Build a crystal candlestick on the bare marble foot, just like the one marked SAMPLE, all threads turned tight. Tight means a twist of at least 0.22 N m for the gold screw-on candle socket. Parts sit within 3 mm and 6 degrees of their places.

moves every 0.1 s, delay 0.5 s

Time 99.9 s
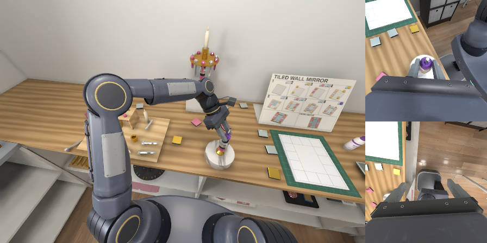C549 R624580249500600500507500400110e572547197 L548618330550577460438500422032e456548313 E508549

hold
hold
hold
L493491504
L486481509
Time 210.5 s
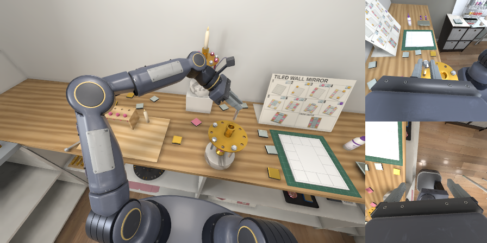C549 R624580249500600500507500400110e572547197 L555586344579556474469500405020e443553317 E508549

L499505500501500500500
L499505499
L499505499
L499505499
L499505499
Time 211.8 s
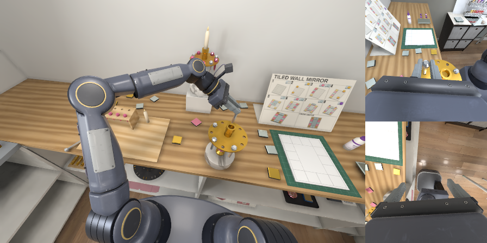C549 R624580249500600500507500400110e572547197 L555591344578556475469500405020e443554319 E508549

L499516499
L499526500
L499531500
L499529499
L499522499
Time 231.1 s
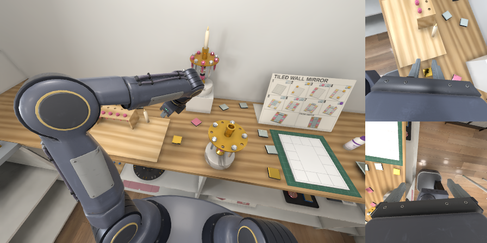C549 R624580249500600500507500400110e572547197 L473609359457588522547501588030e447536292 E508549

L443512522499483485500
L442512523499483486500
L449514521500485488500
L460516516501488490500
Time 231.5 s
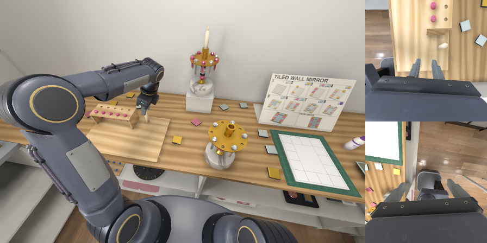C549 R624580249500600500507500400110e572547197 L445616370476597504518501598030e438539295 E508549

L477517509501493494500
L489518504501496497500
L497512501
hold
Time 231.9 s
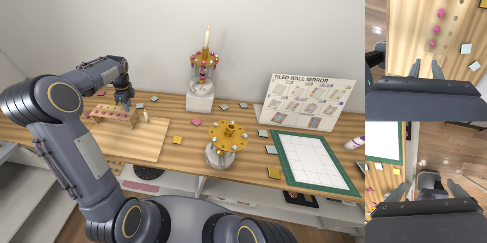C549 R624580249500600500507500400110e573547197 L422622379496600499494501600030e430545303 E508549

hold
hold
hold
L501499499
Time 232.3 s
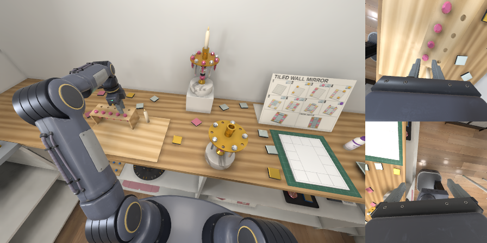C549 R624580249500600500507500400110e573547197 L417628382500600500489500599030e427549307 E508549

L502499498
hold
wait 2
L500509498
L500517498
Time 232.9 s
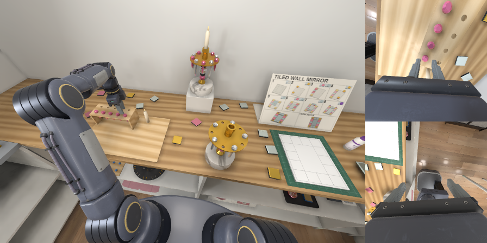C549 R624580249500600500507500400110e573547197 L418628382500600500489500599030e427548307 E508549

L500520498
L500518499
L500511499
hold
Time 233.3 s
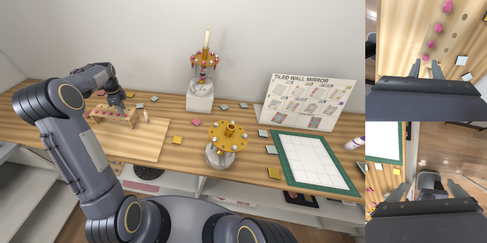C549 R624580249500600500507500400110e572547197 L418630381500600500489500599030e427549307 E508549

hold
hold
L500499499500500500486
hold
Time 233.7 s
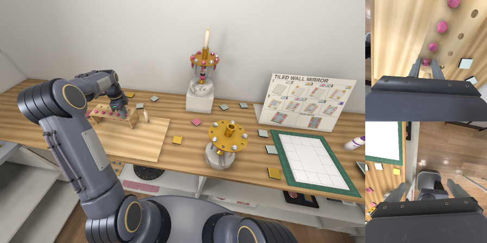C549 R624580249500600500507500400110e573547197 L418637381500600500489500599030e427550309 E508549

hold
hold
hold
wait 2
L500500499500500500495
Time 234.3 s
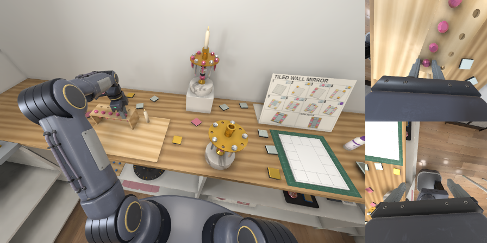C549 R624580249500600500507500400110e572547197 L418637381500600500489500599021e427550309 E508549

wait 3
L499489499
L499478499e497496493
L500466500
L501461499
L509466495500503500500
L519475491500507500500
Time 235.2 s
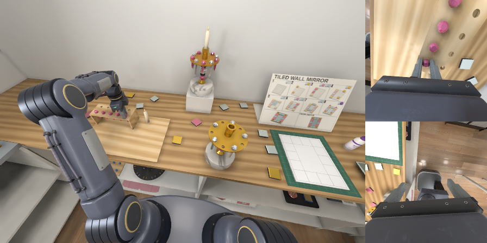C549 R624580249500600500507500400110e573547197 L418636381500600499489501599020e427550308 E508549

L535481485500513500500
L547484479500518500500
L554485476500521500500
L556484476500521500500
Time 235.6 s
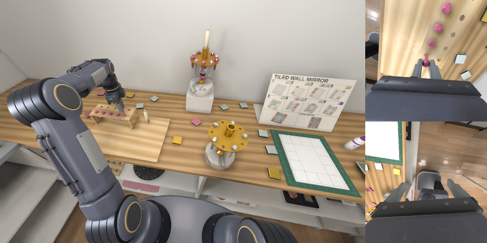C549 R624580249500600500507500400110e573547197 L419621380500600500490500600020e427547304 E508549

L557484475499522500500
L557484475499522499500
L557485475500522499500
L558484475500522500500
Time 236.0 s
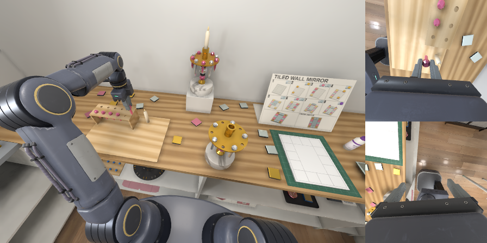C549 R624580249500600500507500400110e572547197 L438614372500600500515500599020e430541296 E508549

L557484475499521500500
L557485475499521499500
L558484475500522499500
L556484476500522500500
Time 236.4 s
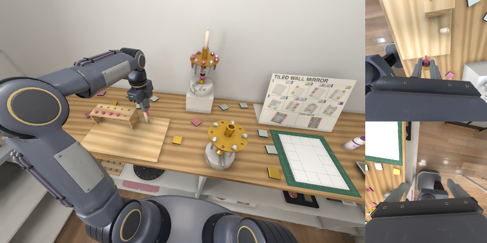C549 R624580249500600500507500400110e572547197 L467606360500600500551500586020e434537290 E508549

L557485476500522500500
L558484475500522499500
L556484475500521499500e526504514
L553486476500521500500
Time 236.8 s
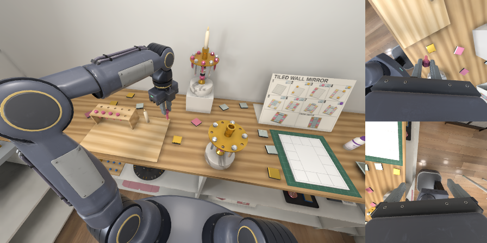C549 R624580249500600500507500400110e572547197 L489600351500600500573500569020e439536290 E508549

L547490480499518500500
L535495485500513500500
L521504490500508499500
L508511495500504499500
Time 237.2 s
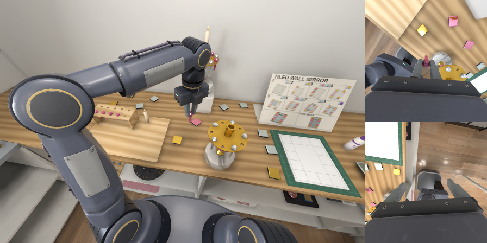C549 R624580249500600500507500400110e572547197 L513593340500600500591500541020e450537295 E508549

L501509498
hold
hold
hold
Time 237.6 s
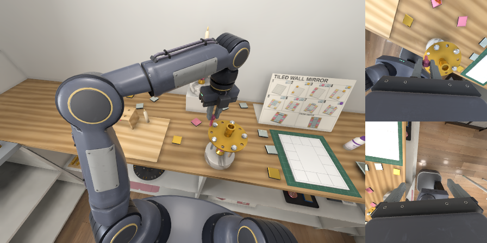C549 R624580249500600500507500400110e572547197 L529592334499600500598501521020e460539298 E508549

hold
hold
hold
L497500500
hold
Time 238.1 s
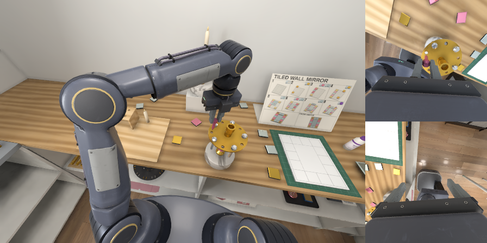C549 R624580249500600500507500400110e572547197 L530594333500600500598500520020e460539299 E508549

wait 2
L499500500
L499503500
L499505500
L499505500
L499505499
L499505499
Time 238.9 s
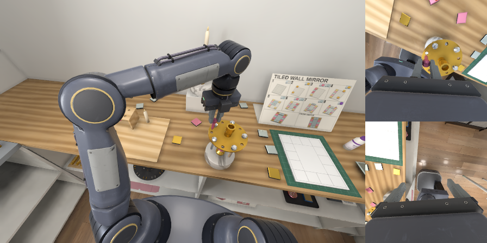C549 R624580249500600500507500400110e572547197 L530594333500600500598500520020e460539299 E508549

L499505500
L499505500
L498505499
L498505499
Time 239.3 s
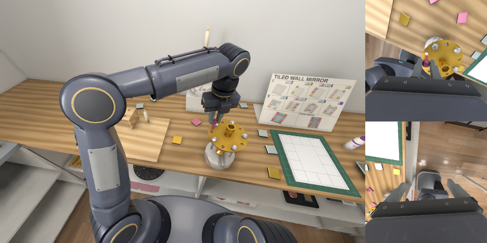C549 R624580249500600500507500400110e572547197 L530596333500600500598500520020e460539299 E508549

hold
L499501500
hold
hold
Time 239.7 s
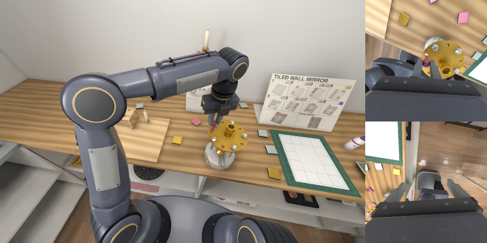C549 R624580249500600500507500400110e572547197 L530599333500600500598500520020e460539299 E508549

L499508499
L499517499
L499521499
L499521499
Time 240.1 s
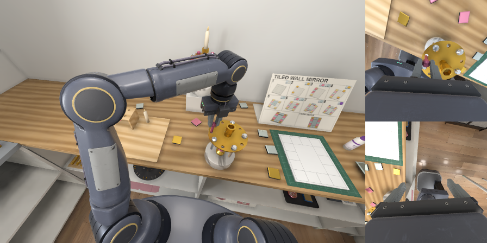C549 R624580249500600500507500400110e572547197 L530600334500600500598500520020e460540299 E508549

L498516500
L498511500
hold
hold
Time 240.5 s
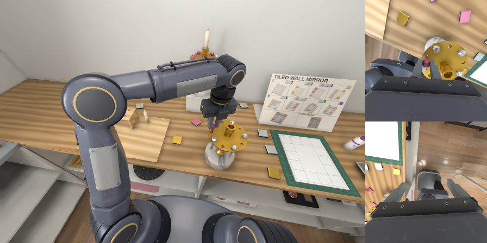C549 R624580249500600500507500400110e572547197 L530605333500600500598500520020e460540300 E508549

L499499499
hold
L499499499500500500510
hold
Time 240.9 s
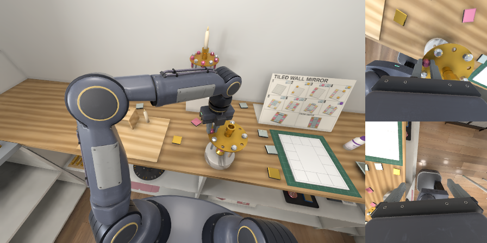C549 R624580249500600500507500400110e572547197 L530612334500600500598500520020e460540301 E508549

hold
hold
hold
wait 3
L498490500
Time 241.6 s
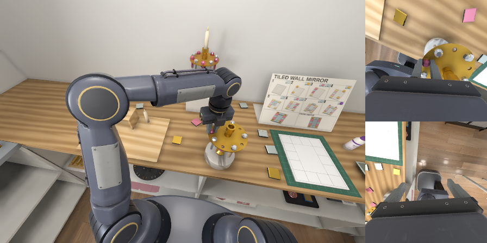C549 R624580249500600500507500400110e572547197 L530612333500600500598500520030e460540301 E508549

L497480500
L489480503501498500500
L479487508501496500500
L463498515502492500500
L451507519503489501500
L442510523503487501500
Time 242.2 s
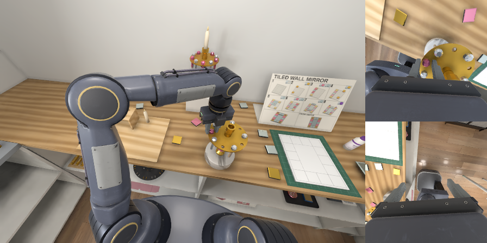C549 R624580249500600500507500400110e572547197 L530609334500600500598500520030e459540300 E508549

L440511524503487501500
L439511524503487502500
L438512524504487502500
L439512524504487502500
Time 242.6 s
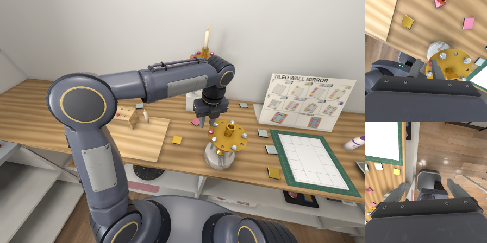C549 R624580249500600500507500400110e572547197 L518605338499600502596500529030e450538296 E508549

L438511524503486502500
L438511524503486503500
L439511524503487503500
L439511523503487503500
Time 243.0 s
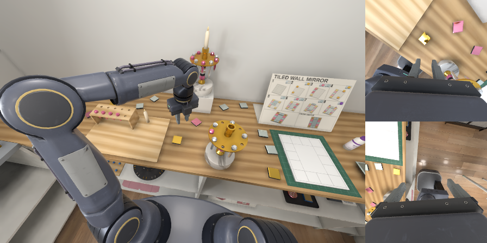C549 R624580249500600500507500400110e572547197 L493610349497600506588500547030e439536291 E508549

L439511523503487503500
L438512524503487503500e490507509
L440511523503487503500e490508513
L439511523503486503500
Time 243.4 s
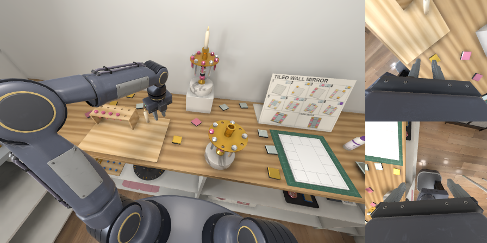C549 R624580249500600500507500400110e572547197 L466616360492599510577500564030e433537289 E508549

L440511523502487503500
L442511522502488503500
L446510520502488504500
L459507515502491503500
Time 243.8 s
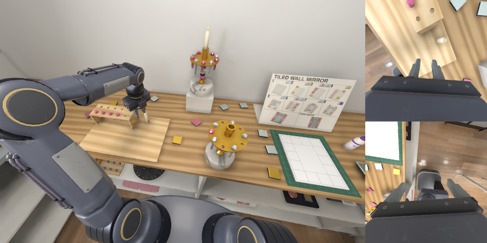C549 R624580249500600500507500400110e572547197 L440621370486598511563500578030e429539292 E508549

L474505510501494502500
L489501504
L497500501
hold
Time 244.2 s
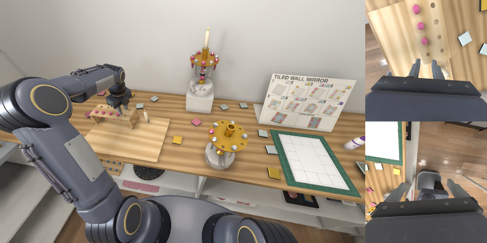C549 R624580249500600500507500400110e573547197 L412626381478597510545500589030e427545301 E508549

hold
L501499499
hold
L501499499
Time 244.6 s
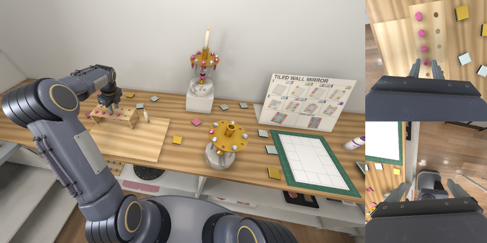C549 R624580249500600500507500400110e573547197 L405628384476597510540501592030e426547304 E508549

L502499499
L502499499
hold
hold
L500508498
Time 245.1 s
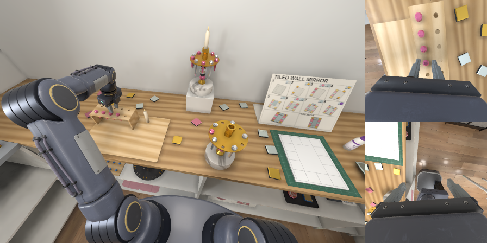C549 R624580249500600500507500400110e572547197 L405628384476597510540501592030e426547304 E508549

L500517498
L500521498
L500518499501500500500
L500511499
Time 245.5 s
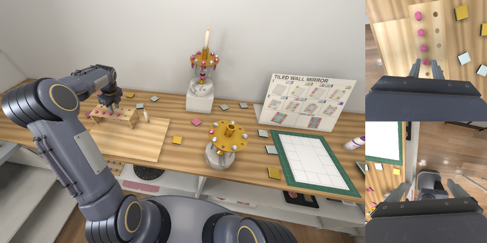C549 R624580249500600500507500400110e572547197 L405628384476597510540500592030e426547304 E508549

hold
hold
hold
hold
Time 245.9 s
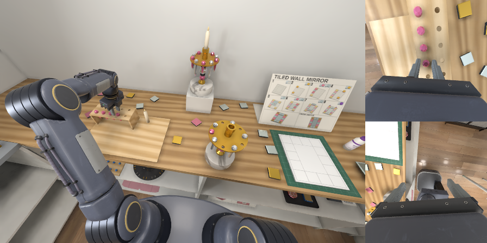C549 R624580249500600500507500400110e572547197 L406635384476597510540500592030e426548306 E508549

hold
L499500500
hold
L499499499
L499499499
hold
L500500499500500500486
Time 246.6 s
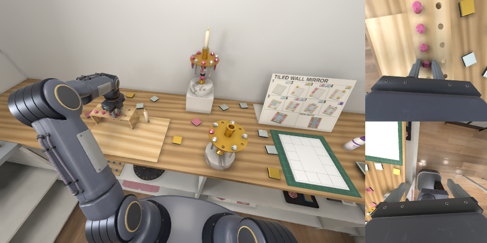C549 R624580249500600500507500400110e572547197 L406637384476597511540500592030e426548306 E508549

L500499499
hold
hold
hold
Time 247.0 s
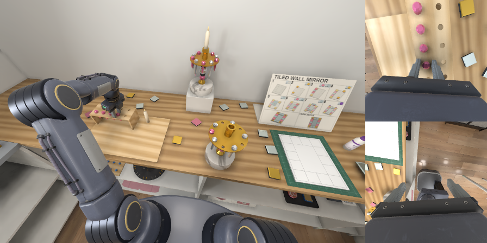C549 R624580249500600500507500400110e572547197 L405637384476597511540500592030e426549306 E508549

hold
L500499499500500500495
hold
hold
L500489500
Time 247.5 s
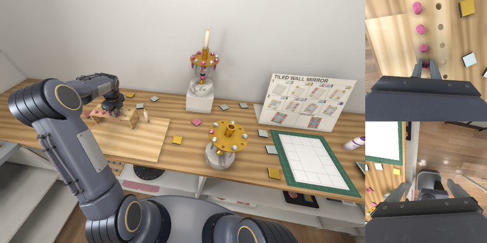C549 R624580249500600500507500400110e572547197 L405637384476597510540500592020e426548306 E508549

L500477500
L500465499
L502461498
L511467497500503500500
L522477494500506500500
L539483490500511500500
L553485486500514500500
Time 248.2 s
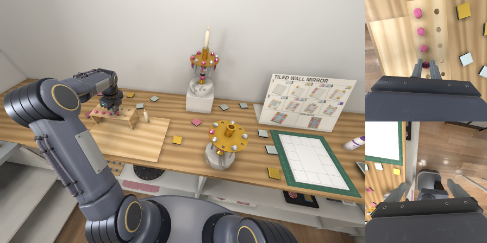C549 R624580249500600500507500400110e572547197 L405628384476597511540500592020e426547303 E508549

L560486484499516500500
L564486484499517500500
L563487484500517500500
L562487484500517499500
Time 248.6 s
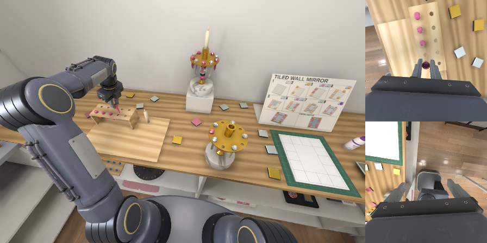C549 R624580249500600500507500400110e573547197 L418616381478596514551500586020e429542297 E508549

L565486483500518499500
L564485483500517500500
L562486484500517500500e509499503
L564486484499518499500
